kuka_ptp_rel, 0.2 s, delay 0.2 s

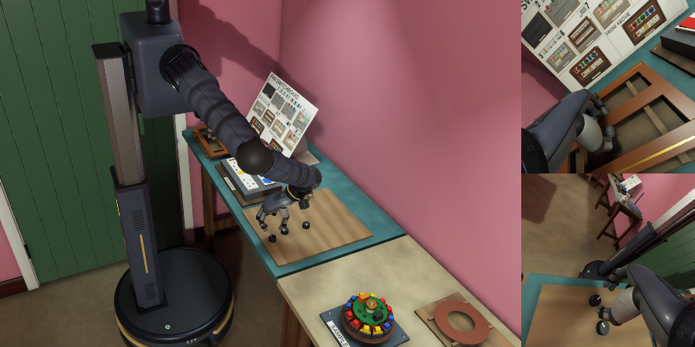R joints 32 70 -72 92 97 -80 -139, 275 -403 871, 0 0 -100, -89 46 0, 36, tips 15 21 124, 23 72 126, 6 72 125, -10 40 66, -21 39 60. L joints -32 13 3 114 10 -45 5, 325 275 819, 0 0 -100, -100 -2 0, 11, tips 17 -28 107, 17 -65 109, 6 -43 74, -10 -40 66, -22 -39 60. Torso joints 860. Base. Camera -242 -1384 1853, 35 74 -57, 91 -41 3

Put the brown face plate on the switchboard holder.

R: PTP_REL {A1 -0.04, A2 0.07, A3 -0.01, A4 0.09, A5 0.00, A6 0.06, A7 0.00}
L: PTP_REL {A1 -0.08, A2 -0.01, A3 0.01, A4 0.06, A5 -0.02, A6 0.04, A7 0.00}
L: GRIP(0.0)
L: SET_thumb({thumb_x 0.0, thumb_y -5.3, thumb_z -1.2})
L: SET_index({index_x 0.2, index_y 4.3, index_z -1.8})
L: SET_middle({middle_x 0.0, middle_y 0.0, middle_z -2.0})
L: SET_ring({ring_x 0.0, ring_y 0.0, ring_z -2.0})
L: SET_little({little_x 0.0, little_y 0.0, little_z -2.0})
